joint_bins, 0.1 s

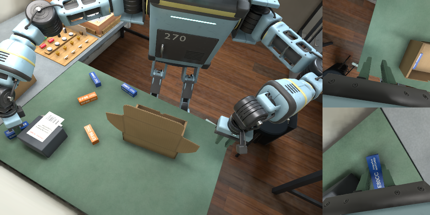R joints 99 63 -104 55 -87 59 -144, 522 -633 20, 12 -12 -99, -67 -74 1, 27. L joints 110 38 -94 98 88 -85 47, 506 178 146, 0 0 -100, -24 -97 0, 26. Torso joints 451. Base. Camera 839 -95 777, -58 4 -82, -10 99 12

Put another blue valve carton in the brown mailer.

140 138 129 144 121 139 135 56 128 128 128 129 128 128 128 61 128 128 128 128
